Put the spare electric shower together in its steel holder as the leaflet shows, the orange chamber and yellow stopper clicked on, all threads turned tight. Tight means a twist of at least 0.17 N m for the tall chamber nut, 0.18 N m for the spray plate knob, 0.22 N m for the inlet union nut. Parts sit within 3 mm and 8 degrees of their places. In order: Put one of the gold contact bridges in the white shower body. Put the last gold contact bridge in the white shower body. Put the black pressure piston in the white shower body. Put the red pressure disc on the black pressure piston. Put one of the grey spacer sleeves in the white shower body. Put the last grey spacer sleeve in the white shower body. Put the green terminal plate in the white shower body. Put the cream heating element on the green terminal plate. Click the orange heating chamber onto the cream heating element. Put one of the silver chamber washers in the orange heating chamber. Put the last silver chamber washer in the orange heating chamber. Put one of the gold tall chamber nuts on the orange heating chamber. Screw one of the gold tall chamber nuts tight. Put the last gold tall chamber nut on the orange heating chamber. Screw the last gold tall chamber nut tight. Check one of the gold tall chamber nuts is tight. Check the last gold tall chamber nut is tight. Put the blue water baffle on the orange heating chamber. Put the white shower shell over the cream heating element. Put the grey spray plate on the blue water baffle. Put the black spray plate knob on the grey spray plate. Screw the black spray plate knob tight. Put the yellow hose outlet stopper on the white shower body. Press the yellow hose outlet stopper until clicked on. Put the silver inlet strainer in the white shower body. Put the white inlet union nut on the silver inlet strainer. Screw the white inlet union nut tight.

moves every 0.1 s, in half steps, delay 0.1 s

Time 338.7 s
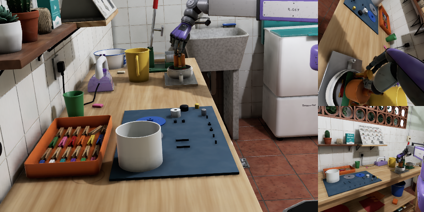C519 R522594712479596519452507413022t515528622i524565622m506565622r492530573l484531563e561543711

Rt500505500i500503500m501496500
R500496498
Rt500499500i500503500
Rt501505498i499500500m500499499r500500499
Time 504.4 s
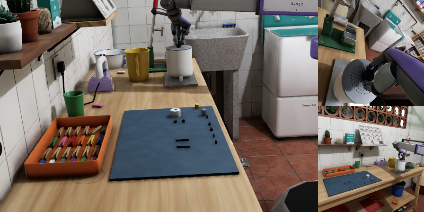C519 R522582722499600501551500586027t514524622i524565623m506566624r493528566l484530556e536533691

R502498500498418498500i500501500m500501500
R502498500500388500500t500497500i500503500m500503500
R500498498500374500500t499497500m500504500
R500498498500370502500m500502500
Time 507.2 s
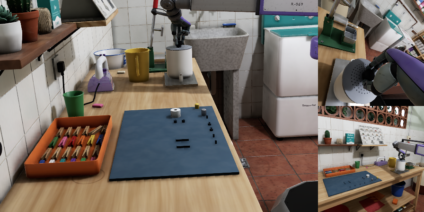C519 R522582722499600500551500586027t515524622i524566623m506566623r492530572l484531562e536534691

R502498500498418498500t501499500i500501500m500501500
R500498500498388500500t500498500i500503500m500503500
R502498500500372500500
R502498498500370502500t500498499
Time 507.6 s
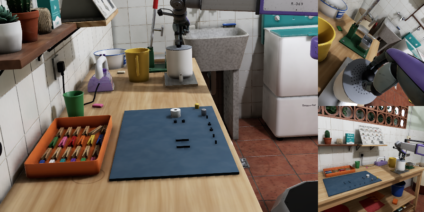C519 R522582723501600499487501599031t516522622i524568623m506569623r492530573l484531563e553534690

R500498496500368502500t500499500
R500498498500370502500t500501500i500502500m500502500r500501502l500500503
R500496498500368502500t499502500r499501503l499500504
R502496500498370504500i500502500l499500504
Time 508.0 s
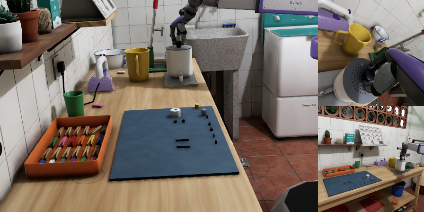C519 R522583722502600500415502553033t516522622i524570623m506571623r492531575l483530565e569534701

R500496500498370504500t499502500m501501500r500501503
R500498500498374504500l500501503
R498496498498394504500
R500496498498420502500l500502503
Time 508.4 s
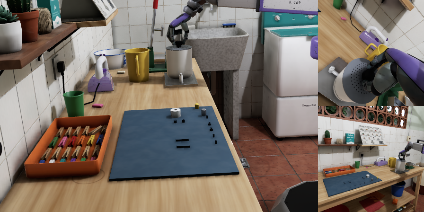C519 R521582722500600501403501475033t515524622i524571623m507571623r492531578l483531568e569534720

R500496498498454502500l500501502
hold
hold
hold
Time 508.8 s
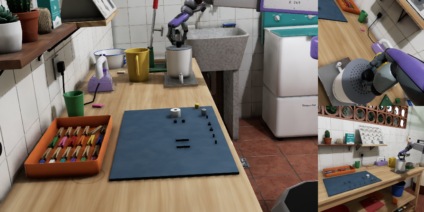C519 R521582722499600500410500456033t515523622i524571623m507572623r492532578l482532570e567534725

Ri500496500m500497500
R502498498498502498500i500495500m500495500
R502498498500524498500i500494500
R500498500500550500500i500494500m500495500
R500500498500586500500m500495500
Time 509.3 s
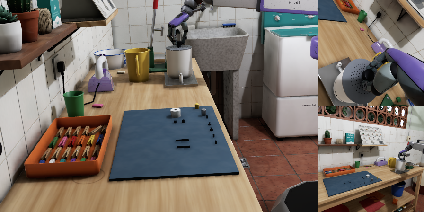C519 R521582722501600500406500465028t515523622i524566623m507567623r492532578l482532570e568534722

R502500500500612500500i499500500m500495500
R502498500502626500500t501506499i499497499m500498499
R504498500504630500500t501513497i499493499m499495498r500499496l500500498
R504498500504630500500t502518495i499489498m499491496l501499496
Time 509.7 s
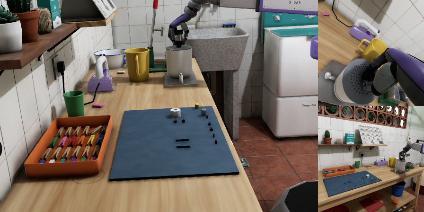C519 R521582722501600499407501537026t515525622i524565623m507566623r492532578l482532570e571534703

R502498500504630500500t502517495i498488498m499490496r500499496
R502496502502632498500r500499496l502500496
R504496500502632498500r500499496l502500496
R506496501502630498500i498490498r500499496l501500496
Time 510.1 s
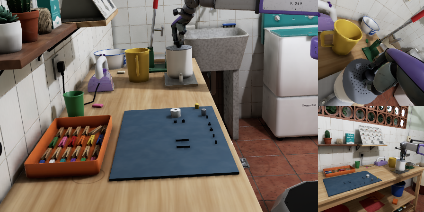C519 R521583722500600499459501591023t515526622i524563623m506565623r492530574l483531565e561534692

R506496499502626498500t501513496i499493498m500494497
R504496498502606496500t500505499i500498499m500498499r500500501l500500501
R504496498500576496500t499500500i500501500m500501500r500501502l500500502
R502496498500520498500t500499500
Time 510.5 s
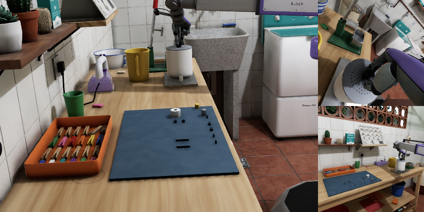C519 R522583723499600500539501592024t515525622i524563623m506565623r492530571l484531562e540534690

R502496498500468498500i499500500m500501500l500500502
R502498498500418498500t501499500i500501500
R500498500498388500500t500497500i500502500m500503500
R500498500500372500500t500496500i500503500m500503500
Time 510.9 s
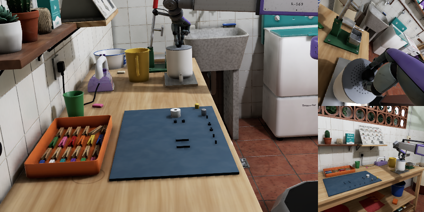C519 R522582722501600500519500598029t515523622i524566623m506567623r492531573l483531564e547534689

R500498498500370502500t500498500m500503500
R500498498500368502500t500501500i500504500m500502500r499500502l500500503
R502496498500368504500t500503500r499501503
R502496500500370504500l500500503
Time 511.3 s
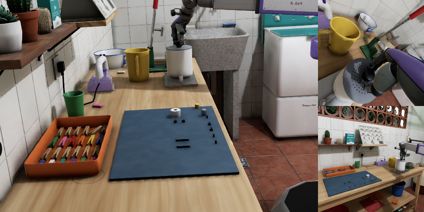C519 R522583722502600499445502584034t515521622i524569623m506570623r492531574l483531565e563534694

R502496500498370504500r500500502l500501503
R500496500498370504500
R498496498498374504500t500503500i500496500m500498500r500500501l499502503
R498496500498392504500t500506500i500492500m500495500
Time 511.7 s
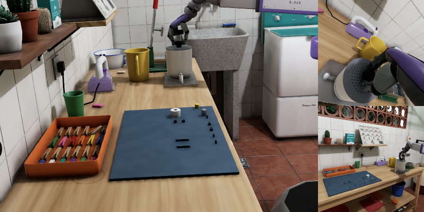C519 R522583722502600500401502513033t515523622i524571623m506571623r491531578l483531568e571534711

R500496500498424504500i500492500m500495500
R500496500498480502500t500500499i500492499m500495500
R500498500498534500500t499500499i500498500m500495500
R500498500500582500500t499507498i499497499m500499499
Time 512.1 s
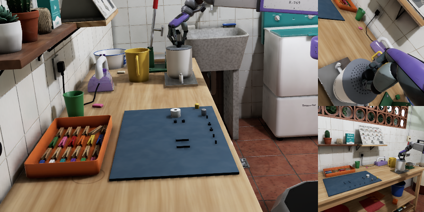C519 R521582722500600500407500462026t516524623i524565623m506566623r491531578l482533570e568534723

R502498502500610500500t501515496i498495499m500496498r500499497l501499498
R502498502502624500500t502521494i498491498m500493497r500499496l501499496
R502498502502628500500t502521494i498489498m499490497r500499496l502499496
R502496500502630500500t502519494m499490496r500499496l502500496
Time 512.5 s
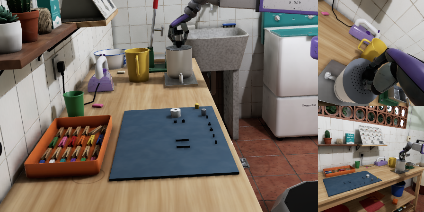C519 R522583722501600499407501538023t516527622i524564623m507566623r491531575l482532567e571534703

R502496502502630500500i498488497r500499496l502500496
R504496502504630498500r500499496l501499496
R504496502504632498500t501519494r500499496l500499496
R504496500502630498500r500499496l500499496
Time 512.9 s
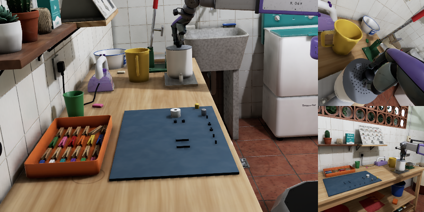C519 R522583722499600498459501591023t516527622i524564623m506565623r492530572l484531562e561534692

R504496500502626498500t500515496i499492499m500493498l500500498
R504496498500606496500t500505499i500498500m500498500r500500501l500500501
R504496498500574496500t501500500i500501500m500501500r500501503l500500502
R504496500500520496500t501500500l500500502
